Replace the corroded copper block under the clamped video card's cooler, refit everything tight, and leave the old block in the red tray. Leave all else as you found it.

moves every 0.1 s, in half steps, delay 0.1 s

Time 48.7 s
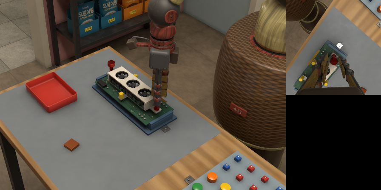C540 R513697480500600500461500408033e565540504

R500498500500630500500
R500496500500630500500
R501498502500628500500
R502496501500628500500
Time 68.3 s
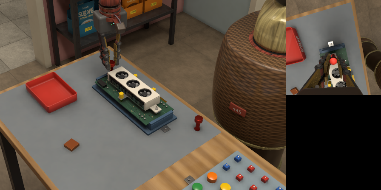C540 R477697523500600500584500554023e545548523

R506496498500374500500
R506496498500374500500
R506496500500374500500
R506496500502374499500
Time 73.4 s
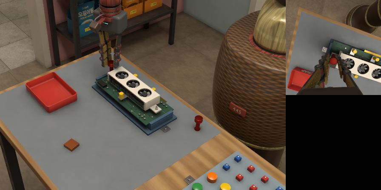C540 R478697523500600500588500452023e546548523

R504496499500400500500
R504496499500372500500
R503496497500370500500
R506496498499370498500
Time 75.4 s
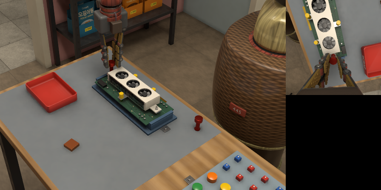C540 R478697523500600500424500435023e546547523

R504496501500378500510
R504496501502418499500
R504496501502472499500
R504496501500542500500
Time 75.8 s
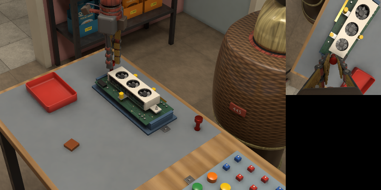C540 R478697523500600500472500404023e546547523

R504496499500596500500
R502496499500624500500
R500496500500630500500
R500496500498630501500
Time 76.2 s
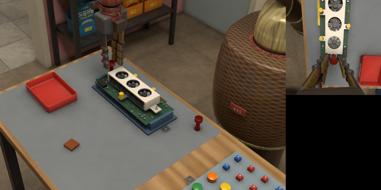C540 R478697523500600500420500440033e546547523

R502496499500630500500
R504496501500630500500
R504496501500630500500
R502496501501630502500
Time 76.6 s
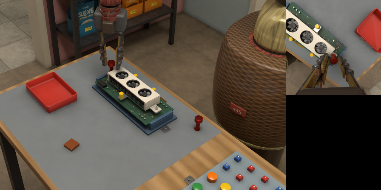C540 R478697523500600500407500536033e546547523

R502496499500628500500
R502498499500628500500
R502498499500630500500
R502496501501630502500
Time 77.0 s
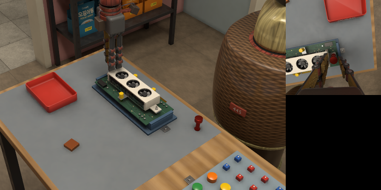C540 R478697523500600500470500595033e546548523

R504496501499628502500
R504496501498628501500
R504496499498630501500
R502496499500630500500
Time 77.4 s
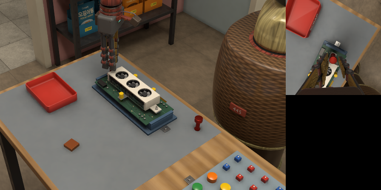C540 R478697523500600500546500589033e546547523

R502496499500630500500
R502496499500628500500
R502496499500628500480
R504498501498630501500
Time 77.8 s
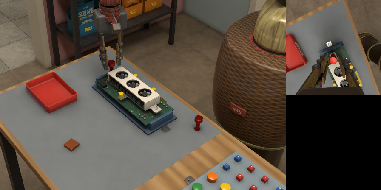C540 R478697523500600500598499519033e546548523

R502496501499622502500
R502496501500580500500
R502496499500524500500
R504498499500456500500
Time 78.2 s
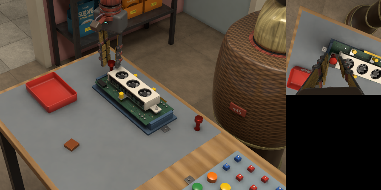C540 R478697523500600500589499454025e546548523

R504496499500404500500
R504496499500376500500
R504496499500370500500
R506496498500370500500
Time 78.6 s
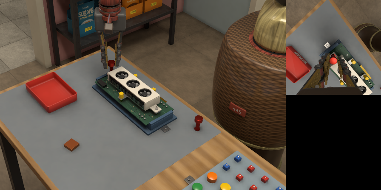C540 R478697523500600500599500515023e546548523

R506496498500370500500
R506496498500370500500
R506496498500370500500
R506496498502370499500
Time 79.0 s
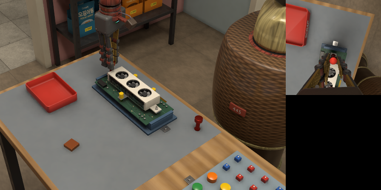C540 R477697523500600500550500587023e546547523

R506496498502370499500
R506496498502370499500
R506496498501370498500
R506496498502370499500
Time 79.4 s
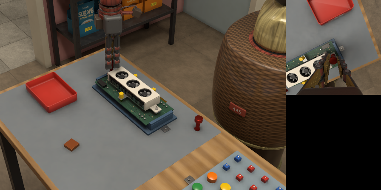C540 R477697523500600500453500588023e546547523

R506496498502370499500
R506496500500370500500
R506496500502370499500
R506496500502370499500
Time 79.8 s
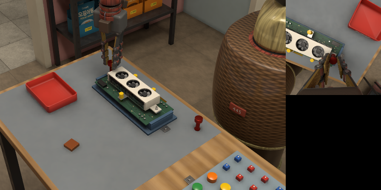C540 R477697523500600500404500529023e546547523

R506496500502370499500
R506496500500372500500
R506496500500372500500
R506496500502370499500
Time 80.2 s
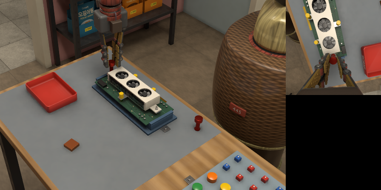C540 R478697523500600500424499435023e546547523

R504496501502378499510
R504496501502418499500
hold
hold
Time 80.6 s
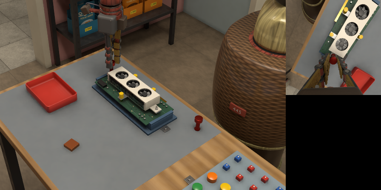C540 R478697523500600500472500404025e546547523

R504496499500500500500
hold
R502498499
hold
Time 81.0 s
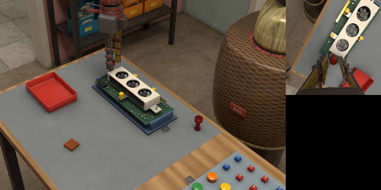C540 R478697523500600500473500404033e546547523

hold
hold
R502496501500550500500
R502496501500600500500
R502496499500628500500
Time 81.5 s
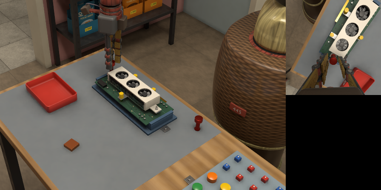C540 R478697523500600500453500412033e546547523

R504496499500628500500
R504496499500628500500
R502496501500630500500
R502496501500630500500
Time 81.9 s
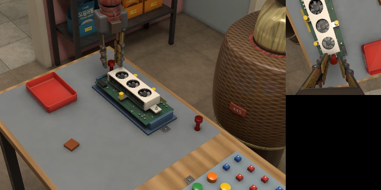C540 R478697523500600500402500481033e546547523

R502496501501630502500
R502496499501628502500
R502496499498628501500
R504498499498630501500
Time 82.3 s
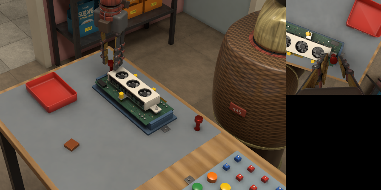C540 R478697523500600500424500565033e546547523

R504498501500630500500
R504496499500630500500
R502496499500628500500
R502496499500628500500
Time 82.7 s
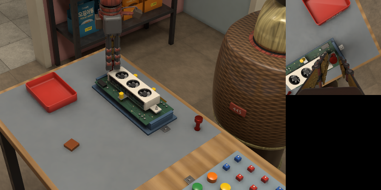C540 R478697523500600500504500600033e546547523

R502496501500630500500
R502496501499630502500
R502496501499630502500
R504496499500628500500
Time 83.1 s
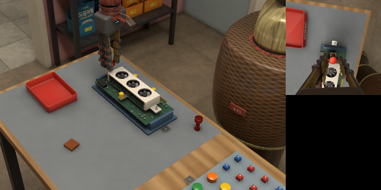C540 R478697523500600500573500568033e546547523

R502496499500628500480
R502498499500628500500
R502498501498622501500
R504496501498580501500
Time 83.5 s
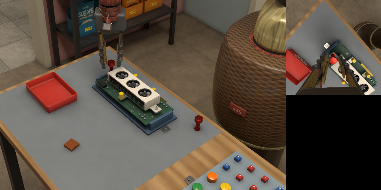C540 R478697523501600500597499475033e546548523

R504496499500526500500
R504496499502456501500
R502496499501404502500
R504496499500376500500
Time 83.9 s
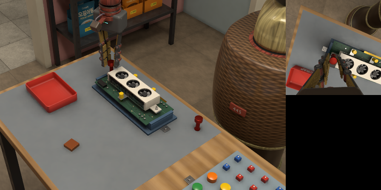C540 R478697523500600500593500463024e546548523

R504496499499370498500
R504496499502370499500
R506494498500370500500
R506494498501370498500
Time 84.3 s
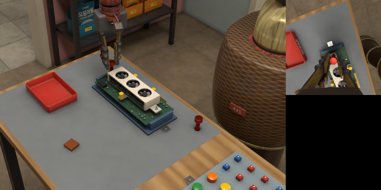C540 R478697523499600500583500556023e546547523

R506494498501370498500
R506494498501370498500
R506494498501370498500
R506494498502370499500
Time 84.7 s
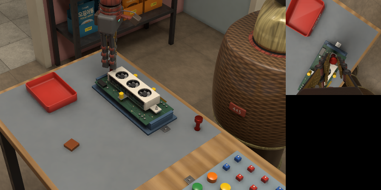C540 R477697523500600500507500600023e546547523

R506494498502370499500
R506494498502372499500
R506494498502372499500
R506492500502370499500
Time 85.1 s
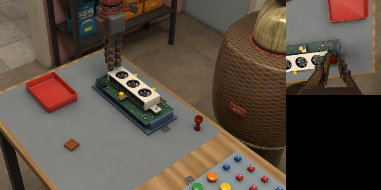C540 R477697523500600500427500568023e546547523

R506492500502370499500
R506492500502370499500
R506492500502370499500
R504496501500370500500
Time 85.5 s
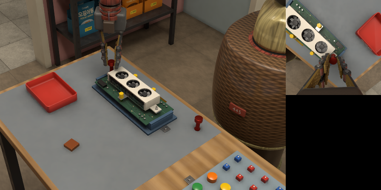C540 R478696523500600500400500496023e547547523

R502498499500372500500
R502498499499372498500
R502496499502378499500
R502496499500420500500
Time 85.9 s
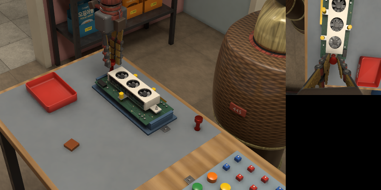C540 R478696523500600500440500420023e546547523

R504496499501466502500
hold
R502496501500500500500
hold
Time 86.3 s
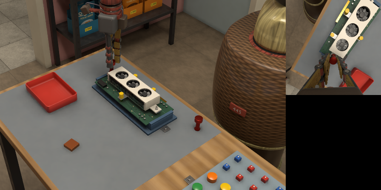C540 R478696523500600500473500404023e547547523

hold
R502486499
R504472499
R504454499
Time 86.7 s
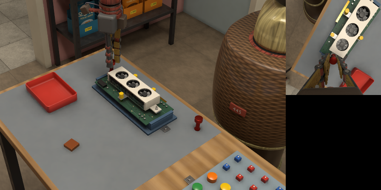C540 R478695523500600500472500404023e548546523

R501444504500506500500
R488446518500540500500
R473460538500580500500
R453488565499608498500
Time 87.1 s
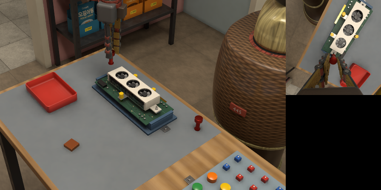C540 R476685525500600500456500410023e551543525

R439514581500620500500
R442552578500624500500
R455580564501624502500
R476596540502616501500
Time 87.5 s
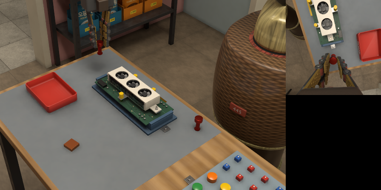C540 R465691540501600499404501472023e539552532

R489594520503602503500
R499570504503564503500
R504540499501528504500
R503516497
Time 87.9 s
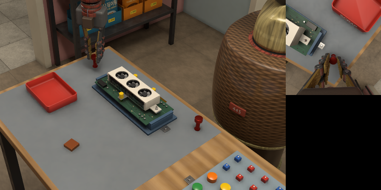C540 R462707544501600500404501529023e532560534

R506510498500500500500
R502504499
hold
hold
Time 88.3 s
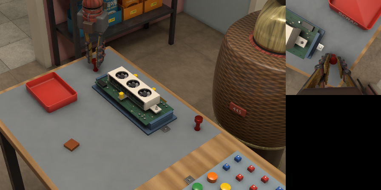C540 R462710544500600500405500531023e531562534

R502500499500500500519
hold
hold
hold
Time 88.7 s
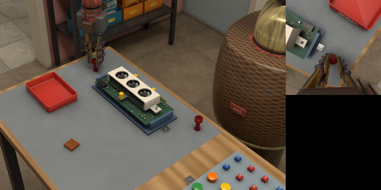C540 R462710544501600500405501531023e530562534

hold
hold
hold
hold
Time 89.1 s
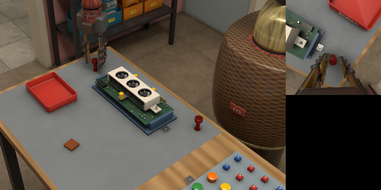C540 R462711544501600500405501531041e530562534

R504480499
R502458499
R507434494501492502531
R518424483500476500500
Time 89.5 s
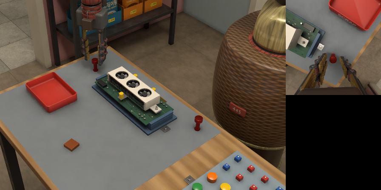C540 R462706543500600500405500531042e532560534

R533428462500462500500
R550444439500454500500
R564464423500450500500
R572480414499448498500
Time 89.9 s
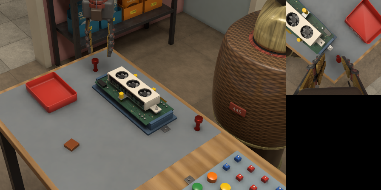C540 R471693532499600500400499500059e544548528

R575492411499448498500
R573496412499448498500
R573498412499448498500
R573500412498448499500
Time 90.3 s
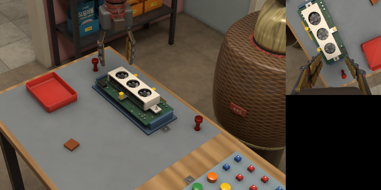C540 R483692517500600501405500469073e551544521

R566506422498450499500
R550516441498454501500
R532528464498468501500
R517538485498484499500
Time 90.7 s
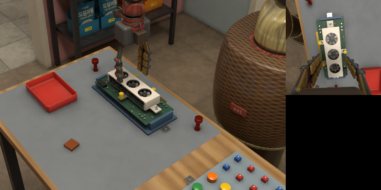C540 R495695502499600501421500439073e557541514

R503532497
R501524502
R502510501
hold
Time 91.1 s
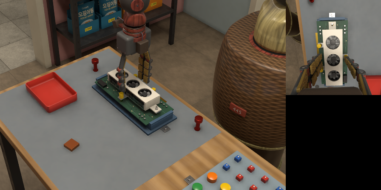C540 R496701501501600500423500436073e553545513

hold
R502496499
hold
hold
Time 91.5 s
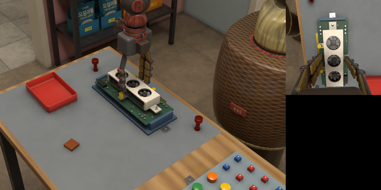C540 R496701501500600499423500436073e553545513

hold
R502498499500502500500
R501498498500504500478
hold
hold
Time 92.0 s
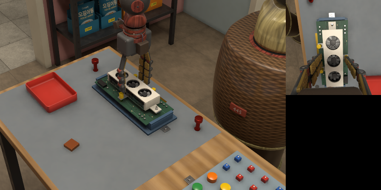C540 R496702501501600499422500438073e553545513

hold
hold
hold
hold
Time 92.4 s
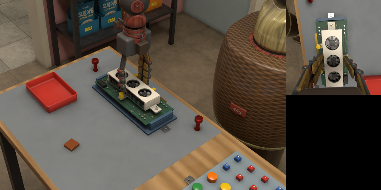C540 R496702501500600499422500438063e553545513

hold
hold
R504496501501500502493
R504494501501500502504
